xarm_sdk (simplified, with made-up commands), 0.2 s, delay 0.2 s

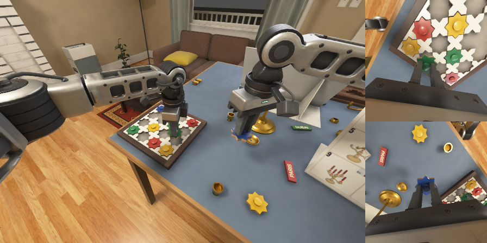R 360 -230 167, 0 0 -100, -18 98 0, 20. L 477 -52 79, 0 0 -100, 94 -33 0, 20. Base. Camera 122 -15 444, 73 -13 -67, -18 -98 0
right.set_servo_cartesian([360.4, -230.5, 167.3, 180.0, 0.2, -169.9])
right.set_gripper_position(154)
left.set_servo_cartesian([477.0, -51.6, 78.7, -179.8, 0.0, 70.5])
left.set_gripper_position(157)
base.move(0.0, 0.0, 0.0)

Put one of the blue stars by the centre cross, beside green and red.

right.set_servo_cartesian([360.5, -230.2, 167.7, 180.0, 0.3, -169.8])
right.set_gripper_position(3)
left.set_servo_cartesian([478.2, -53.7, 64.4, -180.1, 0.0, 70.5])
left.set_gripper_position(3)
